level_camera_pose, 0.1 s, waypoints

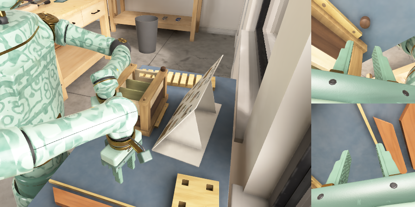R -83 527 386, -1 100 -1, -52 -1 -86, 44. L -179 578 674, -7 97 25, -96 0 -29, 34. Base. Camera 682, 0 60 80, 100 0 0
R479632347499600499448499414044 L455645418493597525404500471034 B500500500

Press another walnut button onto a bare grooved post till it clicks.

R479632347500600500447500415044 L455648418495596526402501478035
